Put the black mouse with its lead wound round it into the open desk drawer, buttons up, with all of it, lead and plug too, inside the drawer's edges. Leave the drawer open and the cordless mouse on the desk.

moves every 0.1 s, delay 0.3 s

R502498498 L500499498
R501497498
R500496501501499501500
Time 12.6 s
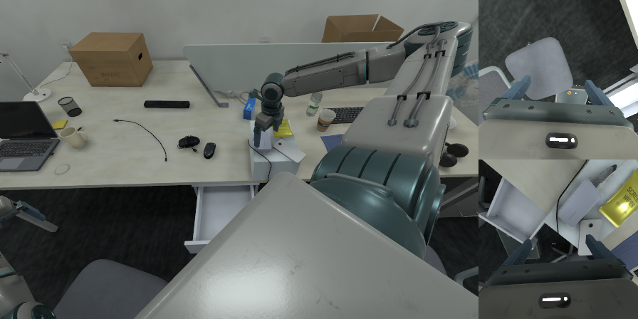C551 R528638389500600500568500574110e602543356 L338648298500600500568500574110e402617239

R496495505502497504500
R491494510504495507500e511527492
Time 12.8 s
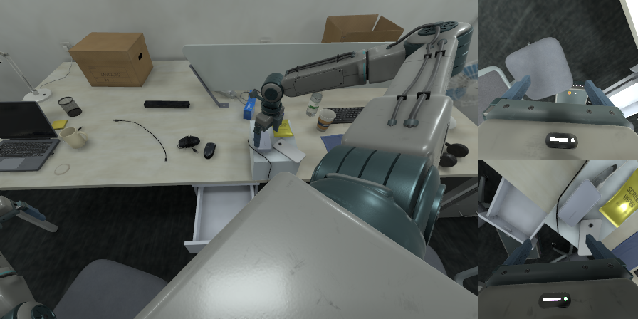C551 R528638389500600500568500574110e602543356 L338648298500600500568500574110e402617239

R486492515506493509500e514538488
R481490519507491512500e512548488 L501498499
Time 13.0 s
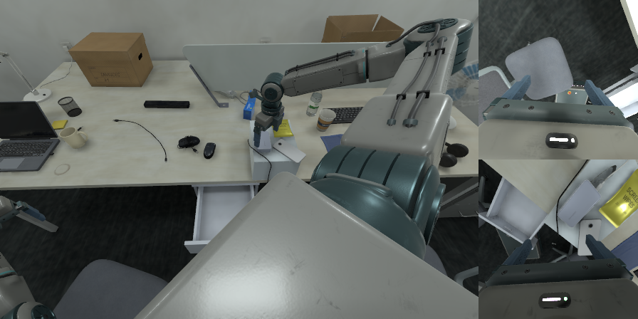C551 R528638390500600500568500574110e602542357 L337648298500600500568500574110e402617239

R474488522509489514500e507559488
R467486524510487515500
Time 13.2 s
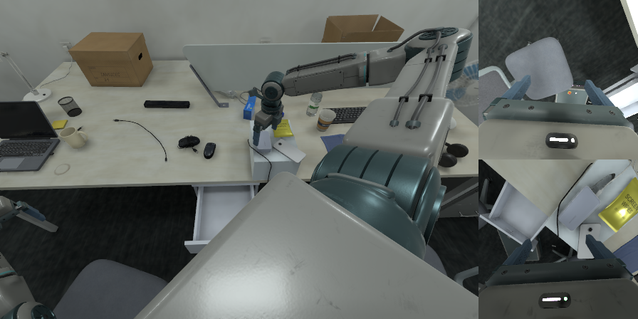C551 R526637392496600502565501576110e604545356 L338648298500600500568500574110e402617239

R460485525512486516500
R454483524512485516500
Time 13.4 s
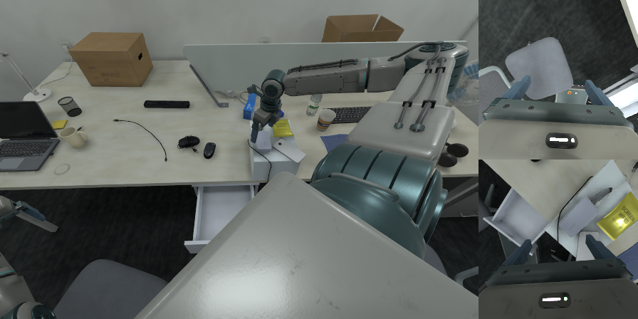C551 R523636395490599505562502579110e605551354 L337648298500600500568500574110e402617239

R450481523513485515500
R447480521512486514500
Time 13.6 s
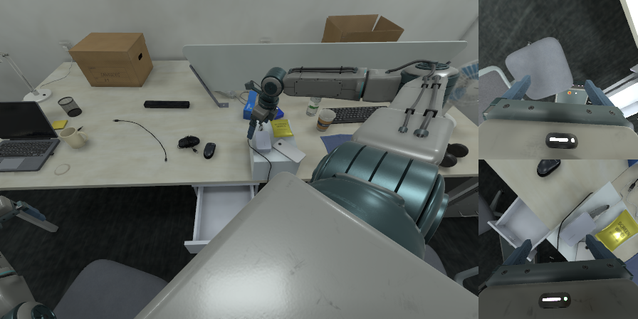C551 R517634399481598509556503583110e606560352 L337648298500600500568500574110e402617239

R446479518512487513500
R449479514511488512500
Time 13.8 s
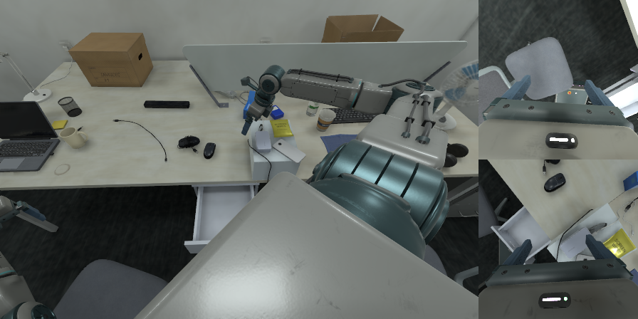C551 R511632403472595513549502587110e605572350 L337648298500600500568500574110e402617239

R455479510510489510500
R464482506508492508500
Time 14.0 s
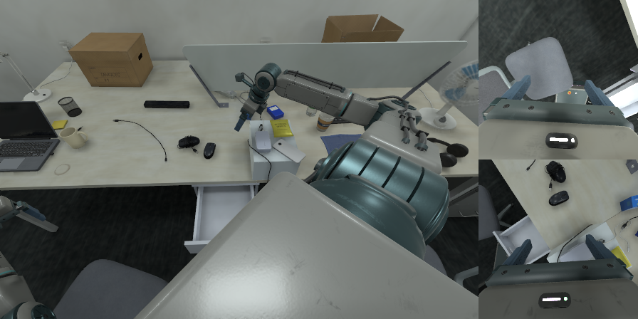C551 R505630406466593516543500590110e601583349 L337648298500600500568500574110e402617239

R476486504505494505500
R487492501503497503500
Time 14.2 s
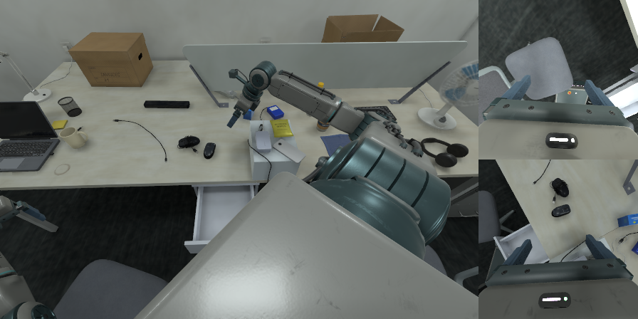C551 R496627408459589518537498593110e594593349 L338648298500600500568500574110e402617239

R494495500
hold
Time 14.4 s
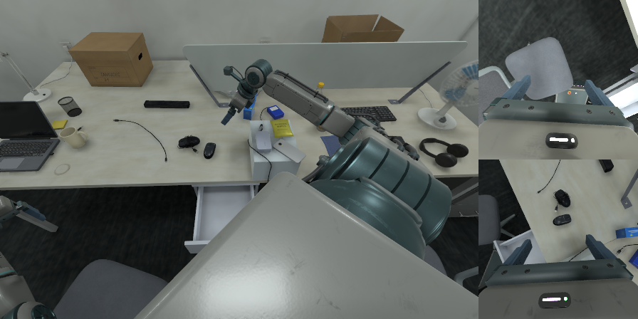C551 R489623410453586521532495595110e589598350 L338648298500600500568500574110e402617239

hold
hold
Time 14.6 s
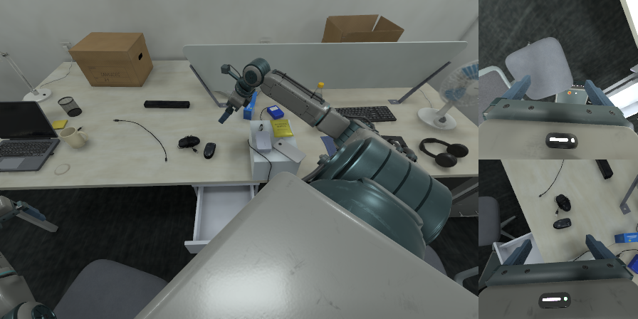C551 R487622410451585521530494595110e587600350 L338648298500600500568500574110e402617239

hold
hold
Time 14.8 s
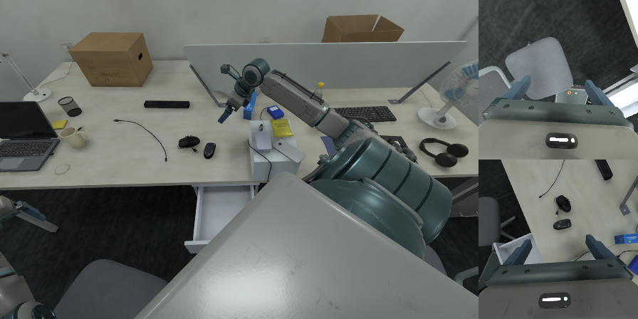C551 R487622411451584521530494595110e586601350 L338648298500600500568500574110e402617239

R501498498
R501497497
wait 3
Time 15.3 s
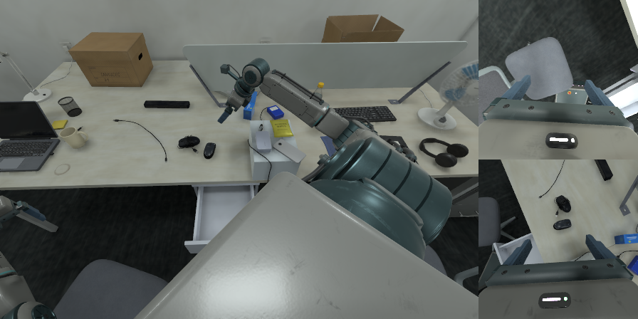C551 R487622411451584521530494595110e586601350 L338648298500600500568500574110e402617239

R500498498
hold
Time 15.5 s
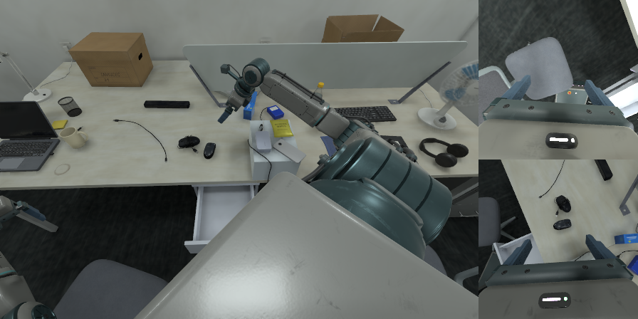C551 R487622410451584521530494595110e586601350 L338648298500600500568500574110e402617239

hold
R492498504501499500500
R483497511501498500500
R469497520501496501500
R458497528501495501500
